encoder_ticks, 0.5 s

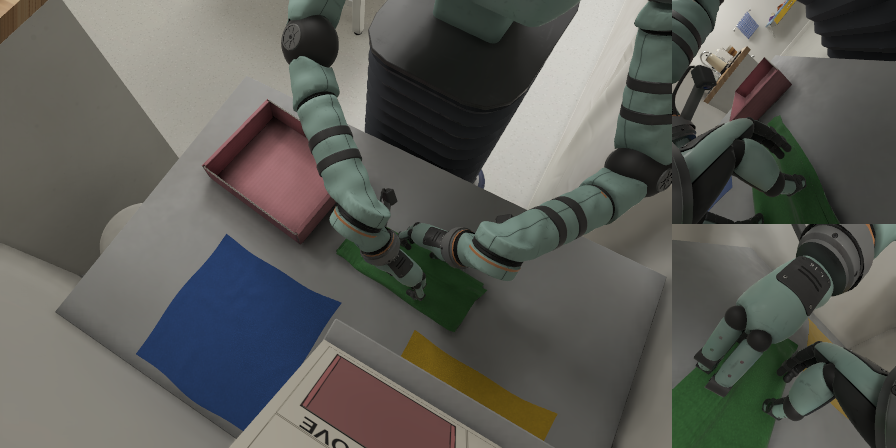R joints 60 -2 -58 47 86 -57 -23, 463 156 830, 0 0 -100, 12 99 0, 34, tips 12 16 105, 18 63 106, 4 63 106. L joints 18 30 -22 99 94 -95 -29, 391 154 831, 0 0 -100, -6 100 0, 34, tips 12 -16 105, 18 -62 105, 3 -63 105. Torso joints 315. Base. Camera 674 181 1598, -28 -23 -93, -57 82 -3
2733,2028,1386,2582,3026,1395,1786,34,12,16,105,18,63,106,4,63,106,2257,2392,1797,3171,3113,968,1716,34,12,-16,105,18,-62,105,3,-63,105,315,0,0,2048

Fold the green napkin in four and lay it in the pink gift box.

2745,2009,1364,2517,3065,1430,1728,34,12,16,105,18,63,106,3,62,106,2257,2378,1796,3137,3098,983,1684,34,13,-16,105,18,-63,105,3,-62,105,315,0,0,2048
